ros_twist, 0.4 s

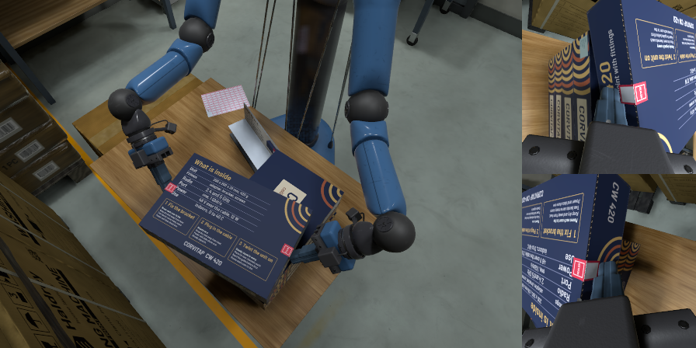R 681 43 955, 29 69 -67, 41 -72 -56, 0. L 636 403 957, 45 -60 -66, -23 -80 56, 0. Base. Camera 850 471 1694, -40 -31 -86, -59 80 -1

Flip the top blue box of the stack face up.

right_twist: {linear: {x: -0.009, y: -0.077, z: 0.040}, angular: {x: 0.14, y: 0.37, z: 0.19}}
right_gripper: {position: 0.000}
left_twist: {linear: {x: -0.045, y: -0.078, z: 0.038}, angular: {x: -0.50, y: 0.30, z: -0.10}}
left_gripper: {position: 0.000}
cmd_vel: {linear: {x: 0.000, y: 0.000}, angular: {z: 0.000}}
